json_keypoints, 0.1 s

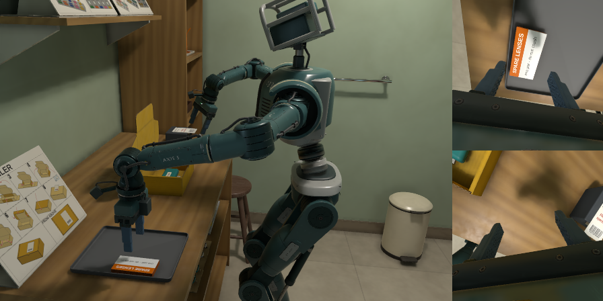R 430 -247 168, 36 -1 -93, 66 -70 26, 86. L 438 550 95, 0 -1 -100, -3 -100 1, 70. Base. Camera 111 1383 649, 11 -94 -34, -99 -12 2
{"right": {"points": [386.2, -245.4, 279.7, 394.5, -209.6, 153.8, 464.7, -283.5, 181.8]}, "left": {"points": [438.0, 551.3, 215.1, 437.1, 505.3, 95.4, 439.4, 595.6, 94.8]}, "base": [0.0, 0.0, 0.000]}

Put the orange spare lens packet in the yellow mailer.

{"right": {"points": [386.3, -245.3, 279.7, 394.6, -209.5, 153.8, 464.7, -283.4, 181.8]}, "left": {"points": [438.0, 551.7, 208.1, 437.2, 505.8, 88.4, 439.5, 596.1, 87.8]}}
